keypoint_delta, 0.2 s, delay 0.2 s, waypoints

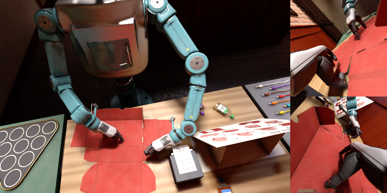R -217 795 299, 1 100 -1, 92 -1 -40, 71, tips 15 -13 122, 16 103 125, 6 44 75. L -9 794 211, -38 90 -21, 79 43 44, 31, tips 15 -15 107, 16 -78 107, 6 -44 74. Base. Camera 808, -5 82 57, 100 6 0

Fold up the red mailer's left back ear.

R497516502511499496484501508t498506502i500487503m500500501 L511490513447475470465459480t501499500i500500500m500500499 B500500500
